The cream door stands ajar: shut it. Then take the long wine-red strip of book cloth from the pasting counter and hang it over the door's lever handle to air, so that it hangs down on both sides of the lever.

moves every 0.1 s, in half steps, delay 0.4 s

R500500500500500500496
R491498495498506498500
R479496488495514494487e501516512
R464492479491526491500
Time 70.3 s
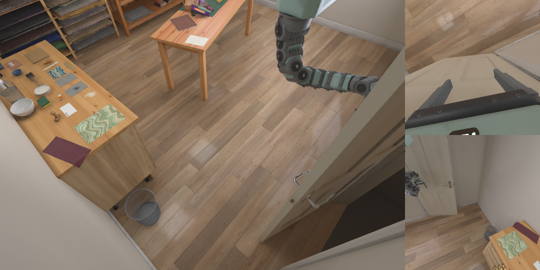C555 R698776423498600491583507555110e676712478

R449488473487536487484
R434488466482544484500
R426486463480548484488
R424484461482550484500e476516520
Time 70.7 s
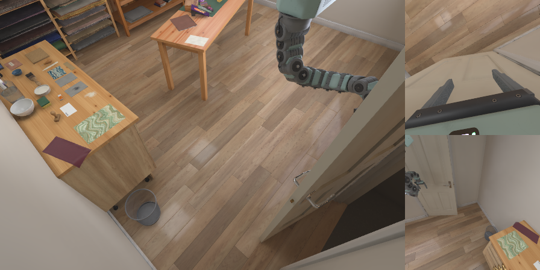C555 R695775421500599488587506549098e675713479

R426484459482550482489e475518512
R424484457480548482500e475514512
R424484457480548480489e475508514
R424482457480548480500e477506510
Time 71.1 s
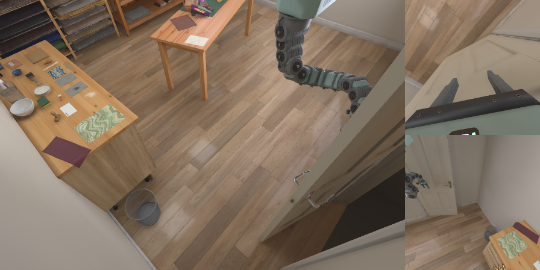C555 R681772414507597476598498519076e672715484

R422482457480550480493e474518503
R422482457480548478500e468528501
R421482455480548478496e470522501
R421482455480546478500e472516501
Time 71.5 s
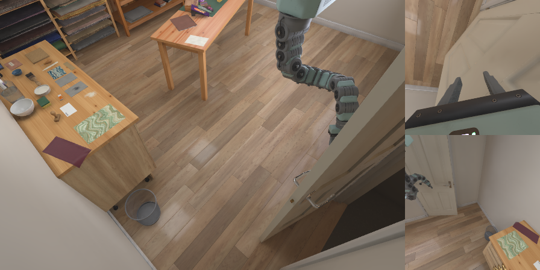C555 R665768405510591460597483485056e667717487

R422480457478546476500e470522501
R418480460476546476500e470524501
R422482461478544476500e474518503
R424480461478542476500e474518499
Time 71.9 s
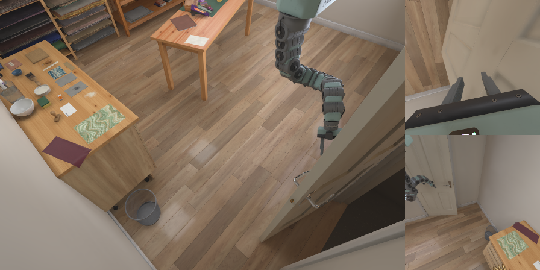C555 R649765396507583445583464457046e661721487

R428482465478540476500e476520496
R441486472482532482500e478524498
R460490480487522487500e484518500
R477492488491514493500e492510501
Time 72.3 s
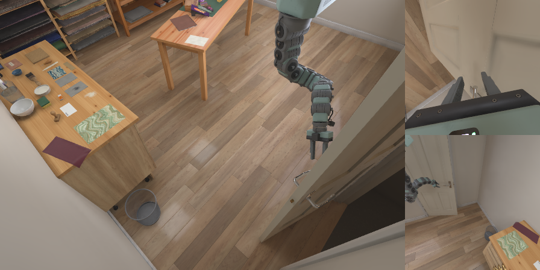C555 R632761388501572431557443441046e655725486

R491498495
hold
hold
hold
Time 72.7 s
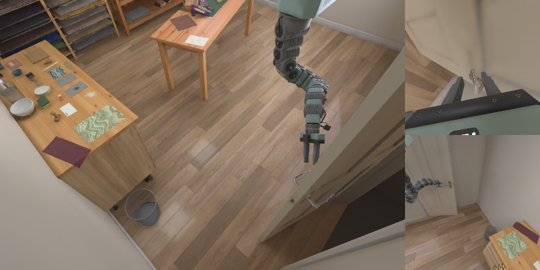C555 R621758382494564423537430439046e650729485

R496514482
R490528463
R489534453
R492532457500500500460
R497528466500500500460
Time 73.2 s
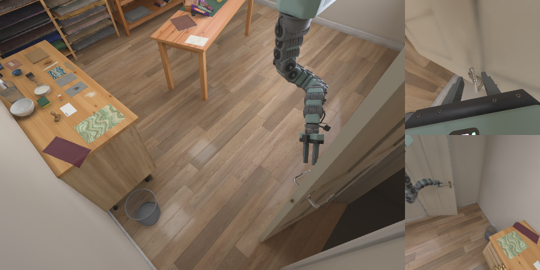C555 R620758382494563423535429439046e650729485

R498520476500500500460
R499510486
R497502494498500500460
R498500498498500500465
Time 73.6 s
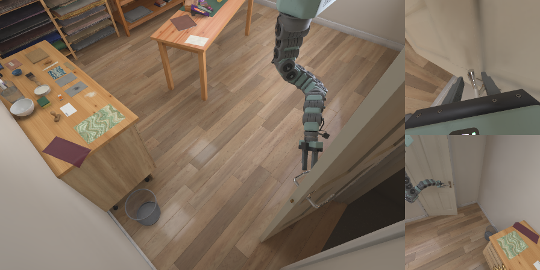C555 R619764374494564423536430438046e647731478

R500500500500500500500
hold
hold
hold
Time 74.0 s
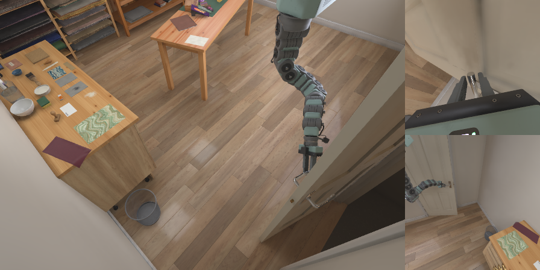C555 R618767370493564423536429439026e646732476

R506504481497496506500
R514510460491492515500
R524514437488488521500e488536481
R529518429486486525500e484542475
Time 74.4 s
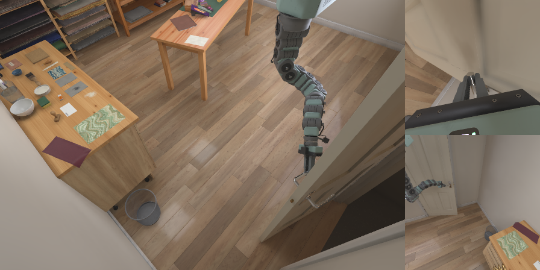C555 R618767370494564423535429439015e646732476

R533520424485484528500e481542470
R535520424483484530500e481538468
R535520424481484530500e476538464
R535520424481484530500e474534458
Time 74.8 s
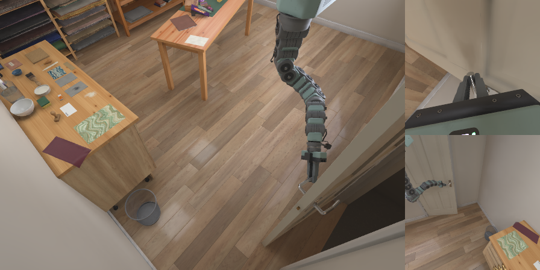C555 R622769360492558419546430446015e644736473

R537518424483484528500e469530451
R541516426482484526500
R540514432484486524500
R536514440486488521500
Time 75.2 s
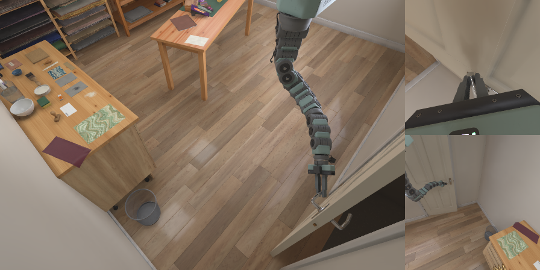C555 R630774343492544411564434461015e640744465

R528510455490490517500
R517506470493494513500
R508504483497496508500
R505502487
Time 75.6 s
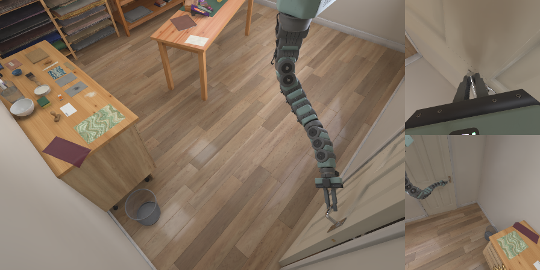C555 R639777327496532405577440477015e633750453

R507502487499496506500
R507502487
R504500496504498502500
R506494497512498495500
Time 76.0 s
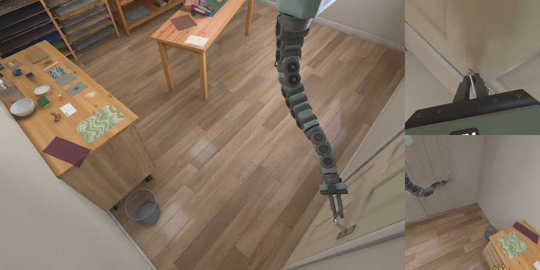C555 R644778321499528404580443483015e630750445

R508488501517498486500
R510484501520498482500e497450486
R512480503524498478500e490440483
R512476503526498475500e484436477
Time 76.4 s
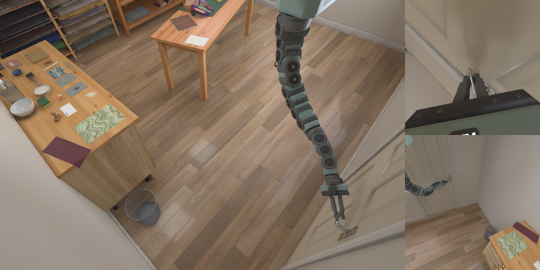C555 R645778320500530405580443482015e630749443

R510474503526498473500e473434474
R508474501524498476500e469440467
R506476499522498478500e467450469
R506478499520498480529e471460469
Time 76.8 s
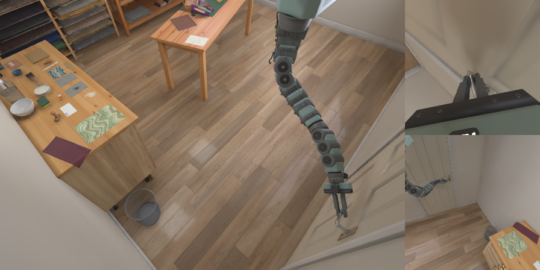C555 R647774322506545411571435472015e631738442

R504482500515498485500
R502488498509498491500
R500496498504498496500
hold
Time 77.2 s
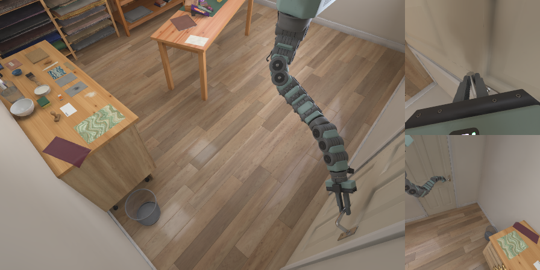C555 R648769324516560421558430459015e625725437

R502502502500500500500
hold
hold
R498500500
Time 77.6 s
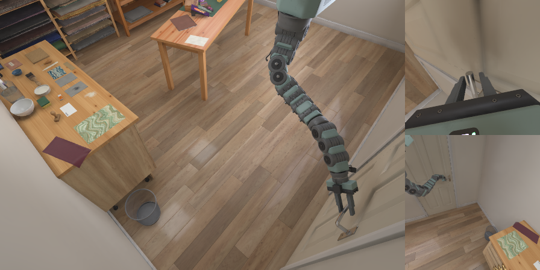C555 R649767323521564426554429454040e621720432

hold
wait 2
R496482520
R490464541e547508550
R479456554502506496500
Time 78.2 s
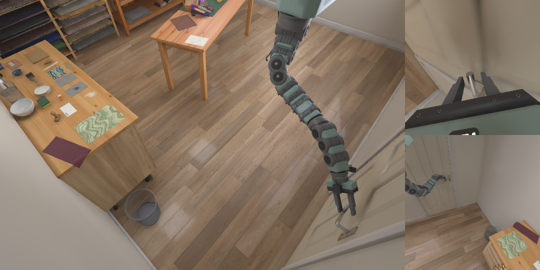C555 R649767323520564425554429454044e621720433

R465456554501512492500
R450466545505522485500
R441480534506530479503
R428482523507540471500
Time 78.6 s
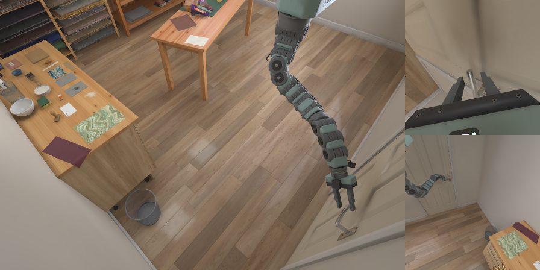C555 R647762329521563425554429455044e625720438

R418478524507546467500
R412478525509550465500
R410480527508552463500
R408480527508552461500
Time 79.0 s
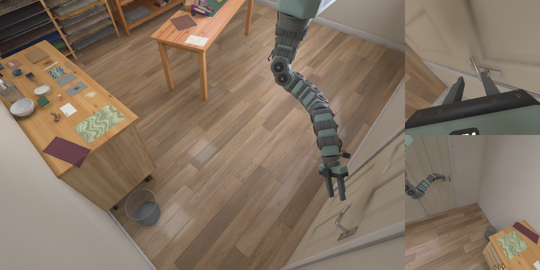C555 R636756338516563424536425445044e633719447

R408482529508550463503
R408482529508550463500
R410480527508552463500
R410480527510552463500
